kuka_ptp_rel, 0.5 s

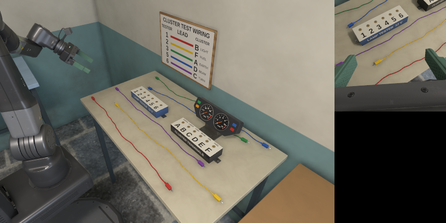R joints -56 13 105 -49 76 -69, 425 175 289, 56 -47 -68, -61 -79 5, 110. Torso joints 419. Base. Camera -18 -750 761, 56 54 -62, 68 -73 -2

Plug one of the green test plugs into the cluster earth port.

SET_base({forward 5.3, left -155.5, turn_left 0.14})
